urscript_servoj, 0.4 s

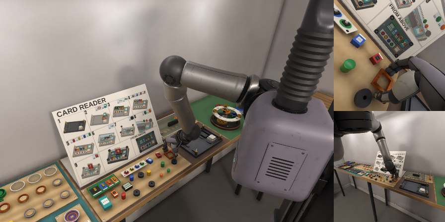R joints 103 -2 -19 122 1 50 33, 372 -288 12, 0 0 -100, 86 -51 0, 47, tips 12 10 104, 20 69 105, 5 69 105, -9 34 56. Torso joints 837. Base. Camera 170 487 724, 25 -82 -52, -94 -32 6
servoj([1.7963, -0.0387, -0.3301, 2.1228, 0.0219, 0.8696, 0.5747])
rq_move(107)
set_thumb([0.012, 0.010, 0.104])
set_index([0.020, 0.069, 0.105])
set_middle([0.005, 0.069, 0.105])
set_ring([-0.009, 0.034, 0.056])
set_torso([0.837])
set_base([0.000, 0.000, 0.0000])

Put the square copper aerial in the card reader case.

servoj([1.7954, -0.0386, -0.3299, 2.1208, 0.0211, 0.8670, 0.5744])
rq_move(134)
set_thumb([0.013, 0.012, 0.104])
set_index([0.020, 0.062, 0.106])
set_middle([0.005, 0.067, 0.105])
set_ring([-0.009, 0.034, 0.055])
